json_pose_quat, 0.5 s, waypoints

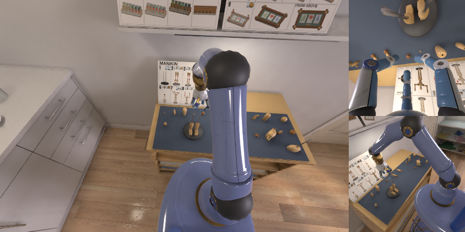R 533 41 161, -1 -18 -98, 71 69 -14, 40, tips 0 -28 147, 24 14 147, -24 14 147. Base. Camera 12 157 790, 57 5 -82, 9 -100 0
{"arm": {"position": [0.533, 0.041, 0.161], "rotation": [0.030, 0.385, 0.918, -0.087], "gripper": 0.040, "thumb": [0.000, -0.028, 0.147], "index": [0.024, 0.014, 0.147], "middle": [-0.024, 0.014, 0.147]}, "base": [0.000, 0.000, 0.000]}

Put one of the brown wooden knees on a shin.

{"arm": {"position": [0.587, 0.007, 0.055], "rotation": [0.001, 0.326, 0.945, -0.003], "index": [0.024, 0.013, 0.147]}, "base": [0.000, 0.000, -0.001]}
